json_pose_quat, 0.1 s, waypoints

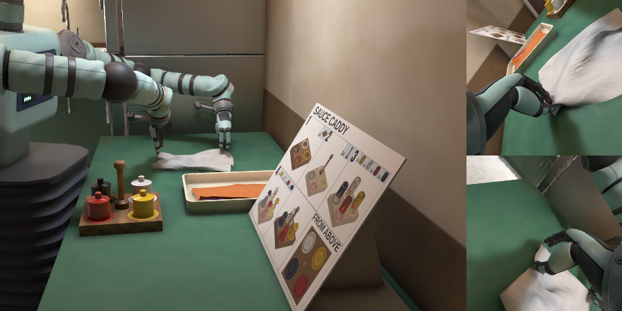R 329 280 43, 0 1 -100, -20 98 1, 50, tips 12 27 104, 18 89 104, 4 90 105. L 520 356 31, 1 -1 -100, -36 93 -2, 0, tips 11 -30 105, 18 -38 99, 4 -37 96. Base. Camera 737 -1175 483, -11 95 -29, 99 12 1
{"right": {"position": [0.329, 0.280, 0.043], "rotation": [0.000, -0.100, 0.995, 0.004], "gripper": 0.050, "thumb": [0.012, 0.027, 0.104], "index": [0.018, 0.089, 0.104], "middle": [0.004, 0.090, 0.105]}, "left": {"position": [0.520, 0.356, 0.031], "rotation": [0.002, -0.183, 0.983, -0.008], "gripper": 0.000, "thumb": [0.011, -0.030, 0.105], "index": [0.018, -0.038, 0.099], "middle": [0.004, -0.037, 0.096]}, "base": [0.000, 0.000, 0.000]}

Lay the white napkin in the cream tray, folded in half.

{"right": {"position": [0.342, 0.285, 0.035], "thumb": [0.012, 0.026, 0.104]}, "left": {"position": [0.520, 0.357, 0.031], "thumb": [0.012, -0.037, 0.103], "index": [0.017, -0.035, 0.098], "middle": [0.004, -0.036, 0.096]}}
